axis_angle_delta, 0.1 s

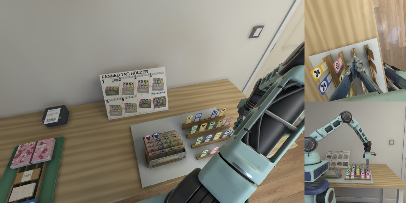R 324 -458 116, -1 0 -100, -100 0 1, 0. Base. Head -15 45. Camera -1 114 783, 68 -18 -71, -26 -97 0

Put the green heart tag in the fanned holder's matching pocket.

position: 0.0 0.0 0.7; gripper: 0.0
base: 0.0 0.0 0.0
head: 0.1 0.0
